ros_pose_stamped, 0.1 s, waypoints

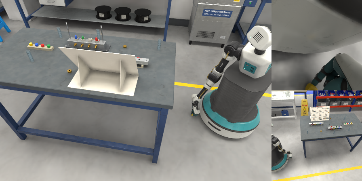R 234 -256 23, 12 -26 -96, 7 96 -26, 5, tips 15 30 125, 17 57 126, 7 43 70, -10 40 62, -21 39 56. Base. Camera 1553 246 1663, -47 -52 -71, -75 66 1
pose: {position: {x: 0.2341, y: -0.2561, z: 0.0229}, orientation: {x: 0.025, y: 0.989, z: -0.131, w: 0.065}}
gripper: {position: 0.0052}
thumb: {thumb_x: 0.0151, thumb_y: 0.0302, thumb_z: 0.1245}
index: {index_x: 0.0168, index_y: 0.0573, index_z: 0.1261}
middle: {middle_x: 0.0065, middle_y: 0.0434, middle_z: 0.0705}
ring: {ring_x: -0.0098, ring_y: 0.0401, ring_z: 0.0623}
little: {little_x: -0.0207, little_y: 0.0391, little_z: 0.0560}
base: {forward: 0.0000, left: 0.0000, turn_left: 0.000}

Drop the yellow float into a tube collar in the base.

pose: {position: {x: 0.2346, y: -0.2568, z: 0.0289}, orientation: {x: 0.027, y: 0.989, z: -0.131, w: 0.062}}
gripper: {position: 0.0000}
thumb: {thumb_x: 0.0161, thumb_y: 0.0410, thumb_z: 0.1217}
index: {index_x: 0.0183, index_y: 0.0468, index_z: 0.1223}
middle: {middle_x: 0.0065, middle_y: 0.0433, middle_z: 0.0691}
ring: {ring_x: -0.0099, ring_y: 0.0402, ring_z: 0.0609}
little: {little_x: -0.0200, little_y: 0.0391, little_z: 0.0545}
base: {forward: 0.0001, left: 0.0004, turn_left: 0.001}
